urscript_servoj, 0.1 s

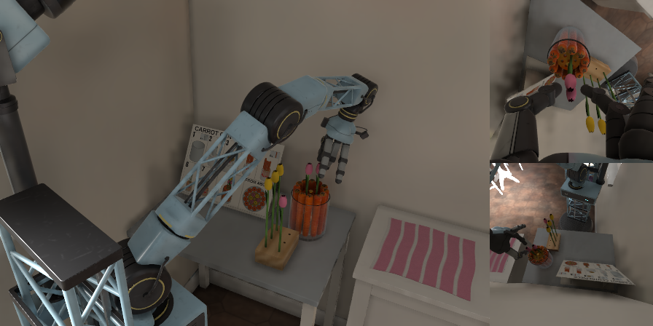R joints 18 44 22 63 -1 88 139, 819 -21 1056, -21 24 -95, -74 -67 0, 34, tips 0 -30 176, 30 125 157, 0 28 178, -30 124 157. Torso joints 414. Base. Camera -316 -678 1806, 64 57 -51, 68 -74 2
servoj([0.3057, 0.7611, 0.3872, 1.0976, -0.0195, 1.5412, 2.4238])
rq_move(198)
set_thumb([0.000, -0.030, 0.176])
set_index([0.030, 0.125, 0.157])
set_middle([0.000, 0.028, 0.178])
set_ring([-0.030, 0.124, 0.157])
set_torso([0.414])
set_base([0.000, 0.000, 0.0000])

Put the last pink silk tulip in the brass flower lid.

servoj([0.3244, 0.6798, 0.3841, 1.1760, -0.0028, 1.5333, 2.4296])
set_index([0.030, 0.126, 0.157])
set_ring([-0.030, 0.125, 0.157])
